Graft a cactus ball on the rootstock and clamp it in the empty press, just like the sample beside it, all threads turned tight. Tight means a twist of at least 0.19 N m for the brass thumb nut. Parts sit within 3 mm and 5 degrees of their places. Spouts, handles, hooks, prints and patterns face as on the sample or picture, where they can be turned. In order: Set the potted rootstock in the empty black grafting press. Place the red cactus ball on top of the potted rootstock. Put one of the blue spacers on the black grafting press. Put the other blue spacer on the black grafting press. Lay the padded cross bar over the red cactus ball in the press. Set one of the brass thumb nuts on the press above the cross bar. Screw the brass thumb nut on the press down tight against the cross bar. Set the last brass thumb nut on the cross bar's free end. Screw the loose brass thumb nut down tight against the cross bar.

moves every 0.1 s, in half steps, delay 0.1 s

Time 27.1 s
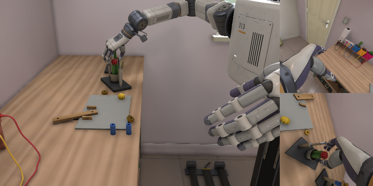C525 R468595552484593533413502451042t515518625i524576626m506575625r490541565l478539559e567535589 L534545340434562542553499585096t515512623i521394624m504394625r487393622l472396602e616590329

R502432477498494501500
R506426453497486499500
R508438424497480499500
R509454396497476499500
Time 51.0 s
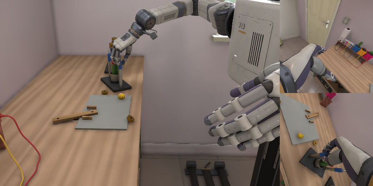C525 R477593538481596521418496443010t515534625i524559626m507559625r490543556l478541551e571534590 L534545340434562542553499585096t515512623i521394624m504394625r487393622l472396602e616590329

Rt500498500i500502500m500502500
Rt500496500i500504500m500504500
Rt501490500i499512500m500511500r500499502l500499501
Rt500488499i499515499m500515499r500497503l501497503
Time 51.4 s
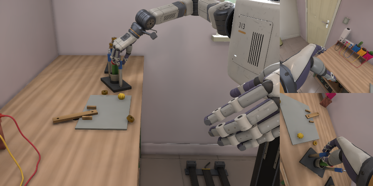C525 R477593538481596521418496443015t515531625i524561626m507561625r490543556l478541551e571534590 L534545340434562542553499585096t515512623i521394624m504394625r487393622l472396602e616590329

Rt500491500i499510500m500510500r500499505l501498505
Rt500496500i500504500m500504500r500499504
hold
Rm500499500r500500502l501500502
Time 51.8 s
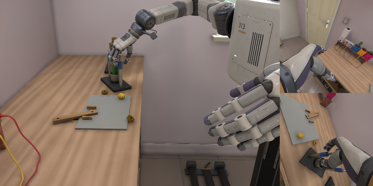C525 R477593539481596521418496443040t515519624i523575626m507575625r490541561l478539555e571534590 L534545340434562542553499585096t515512623i521394624m504394625r487393622l472396602e616590329

Rr500500502
Ri500499500r500500502l500500502
Rr500500502l500500502
Rr500500502
R500488500r500500502l500500501
R500466500
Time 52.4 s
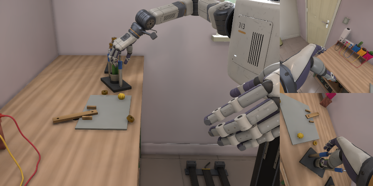C525 R477593539481596521418496443039t515519625i524574626m507574625r490541565l479539559e571534590 L534545340434562542553499585096t515512623i521394624m504394625r487393622l472396602e616590329

R500446500
R500438500
R494440490498506501500
R485444474493518504500
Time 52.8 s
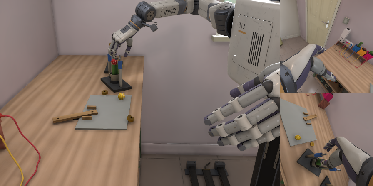C525 R477583539481596521418496443039t515519625i524574626m507574625r490541566l478539559e572534590 L534545340434562542553499585096t515512623i521394624m504394625r487393622l472396602e616590329

R475458454488526508500
R468476442484532513500
R465494439482532516500
R465504439480532517500
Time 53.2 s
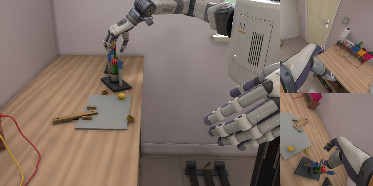C525 R471576530479596516409487460039t515519625i524574626m507574625r490541566l478539559e565536589 L534545340434562542553499585096t515512623i521394624m504394625r487393622l472396602e616590329

R468508442480532517500
R471510445480532517500
R473512446480532517500
R472514449478530517500
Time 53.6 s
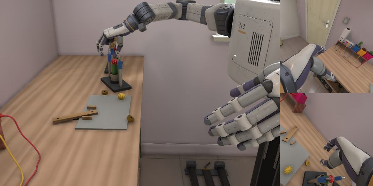C525 R465577518470595509406472482039t515519625i524574626m507574625r490541566l478539559e554540586 L534545340434562542553499585096t515512623i521394624m504394625r487393622l472396602e616590329

R472516449476530515500
R472518449478532514500
R471518447477532512500e431534456
R471518447478532510500e431530452
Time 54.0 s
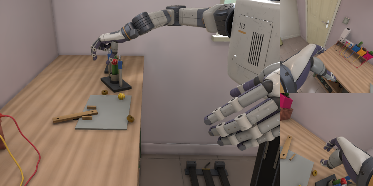C525 R459580508462592502408462507039t515519625i524574626m507574625r490541566l478539559e542546580 L534545340434562542553499585096t515512623i521394624m504394625r487393622l472396602e616590329

R471520447477534505500
R470522446478536500500
R470524446481536496500
R468524447483536492500
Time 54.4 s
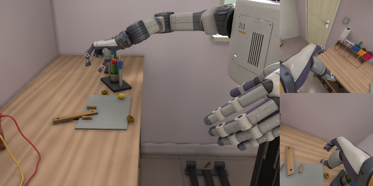C525 R453584497459591497414463534039t515519625i524574626m507574625r490541566l478539559e528553569 L534545340434562542553499585096t515512623i521394624m504394625r487393622l472396602e616590329

R468524447485536488500
R468524447487534484500
R469526448490534480500
R470528450491534479500
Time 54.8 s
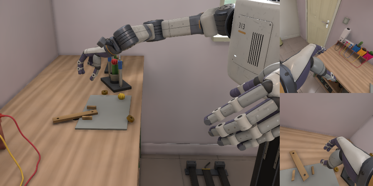C525 R447589487467594497422474556039t515519625i524574626m507574625r490541566l478539559e516559553 L534545340434562542553499585096t515512623i521394624m504394625r487393622l472396602e616590329

R470530453495534477500
R470530453495532477500
R471534455496532476500e467502405
R471538455496532476500
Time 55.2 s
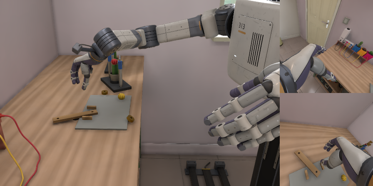C525 R442595478481598499433489574039t515519625i524574626m507574625r490541566l478539559e507563535 L534545340434562542553499585096t515512623i521394624m504394625r487393622l472396602e616590329

R471544455498534478500
R475554457499534479500
R478558466499530484500
R487558480500524488500
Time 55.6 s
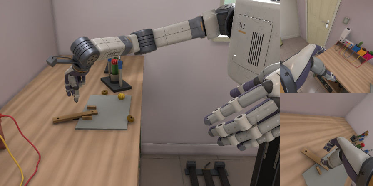C525 R437604469497600500451499587039t515519625i524574626m507574625r490541566l478539559e503563515 L534545340434562542553499585096t515512623i521394624m504394625r487393622l472396602e616590329

R493544493500516496500
hold
R500506500500502500500
hold
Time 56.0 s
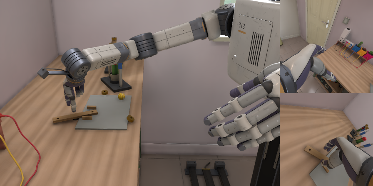C525 R436611467500600499459501591039t515519625i524574626m507574625r490541566l478539559e503566506 L534545340434562542553499585096t515512623i521394624m504394625r487393622l472396602e616590329

hold
R498524501
R497548502
R498560501
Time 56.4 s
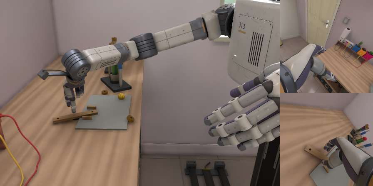C525 R436614467501600500459501591039t515519625i524574626m507574625r490541566l478539559e503566505 L534545340434562542553499585096t515512623i521394624m504394625r487393622l472396602e616590329

R499546498
R499528498
R500510500
hold
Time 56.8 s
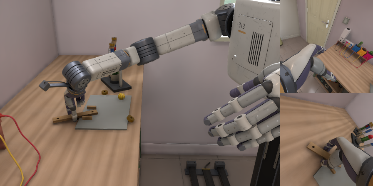C525 R436622467501600500459501591039t515519625i524574626m507574625r490541566l478539559e504570504 L534545340434562542553499585096t515512623i521394624m504394625r487393622l472396602e616590329

hold
hold
Rt500506500i500493500m500495500
hold
Rt500505500i500493500m500495500
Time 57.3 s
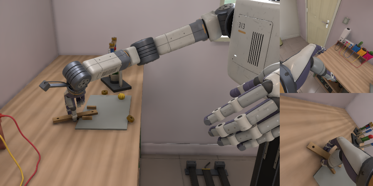C525 R436622467500600500459501591033t515522625i524570626m507571625r490541566l478539559e504570504 L534545340434562542553499585096t515512623i521394624m504394625r487393622l472396602e616590329

Rt500505500i500493500m500495500
Rt500504500i500493500m500495500
Rt500500499i500498499m500495500
Rm500497500
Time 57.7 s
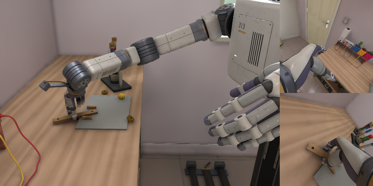C525 R436622467500600500459501591024t515526625i524564626m507565626r490541566l478539559e504570504 L534545340434562542553499585096t515512623i521394624m504394625r487393622l472396602e616590329

Rt501511498i499493498m499497499r500500499
Rt502521495i499489497m499494497r500500497l501501498
Rt502526492i498486496m499491495
Rr500500497l501501497
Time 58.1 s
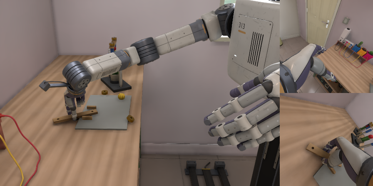C525 R436622467500600500459501591021t515527624i524562626m506564625r490541564l479539558e504570504 L534545340434562542553499585096t515512623i521394624m504394625r487393622l472396602e616590329

Rr500500497
Rm500490496l500500498
Rr500500497l500500498
hold
R500496500r500501497l500501498
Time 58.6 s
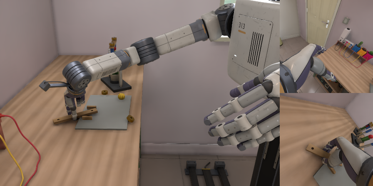C525 R436622467500600500459501591020t514528624i524562626m506564625r490541560l479540554e504570504 L534545340434562542553499585096t515512623i521394624m504394625r487393622l472396602e616590329

R500480500500498500500
R499458503500494500500t504523492r499501498l500501498e491478520
R504432514500484500500
R511418528500474500500
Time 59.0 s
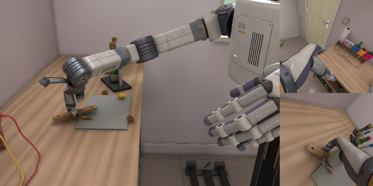C525 R436617468500600500457501590020t514528624i524563626m506564625r490542557l478541552e504569505 L534545340434562542553499585096t515512623i521394624m504394625r487393622l472396602e616590329

R519416545500464500500t503523493r500501499l500501499
R522424557500460500500
R525436565500460500500
R526444566500462500500
